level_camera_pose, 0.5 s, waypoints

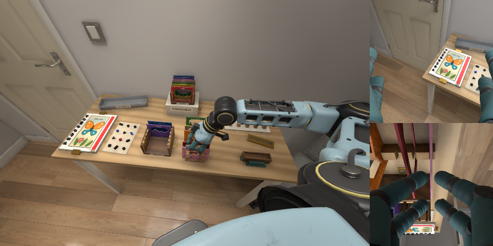R 32 489 305, -40 92 4, -10 0 -99, 6, tips 19 -12 131, 19 11 131, -19 12 131, -19 -11 131. L -515 176 88, -34 36 87, 93 -1 37, 112, tips 19 66 131, 19 -66 131, -19 -66 131, -19 66 131. Base. Head -24 49. Camera 1420, 0 75 66, 100 0 0
R508622326460592504490500401006t500500500i500500500m500500500r500500500 L371544272466536587593499537112t500500500i500500500m500500500r500500500 B500500500 E500500

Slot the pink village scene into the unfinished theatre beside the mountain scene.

R508626326460592504490500401007t500501500
